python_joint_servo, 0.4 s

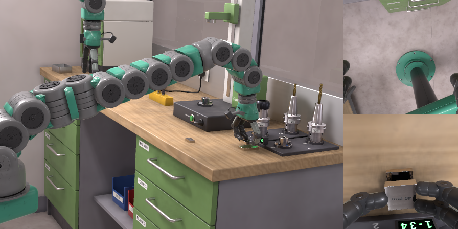R joints 23 25 1 -1 3 33 -93, 811 -528 922, 16 -1 -99, 35 94 4, 30, tips 0 -23 129, 12 24 130, -12 23 130. L joints -29 8 0 15 1 32 88, 530 -54 1114, 0 0 -100, -52 -85 0, 126, tips 0 75 145, 12 -74 147, -12 -74 147. Camera -766 -1522 1460, 74 63 -24, 66 -75 5
right.servo_j([0.400, 0.439, 0.009, -0.015, 0.049, 0.577, -1.619])
right.gripper.move(0.030)
right.move_thumb(0.000, -0.023, 0.129)
right.move_index(0.012, 0.024, 0.130)
right.move_middle(-0.012, 0.023, 0.130)
left.servo_j([-0.499, 0.137, -0.006, 0.268, 0.011, 0.553, 1.528])
left.gripper.move(0.126)
left.move_thumb(0.000, 0.075, 0.145)
left.move_index(0.012, -0.074, 0.147)
left.move_middle(-0.012, -0.074, 0.147)

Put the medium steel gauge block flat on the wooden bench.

right.servo_j([0.389, 0.402, 0.003, 0.044, 0.048, 0.535, -1.602])
right.gripper.move(0.015)
right.move_thumb(0.000, -0.015, 0.125)
right.move_index(0.012, 0.018, 0.128)
right.move_middle(-0.012, 0.017, 0.128)
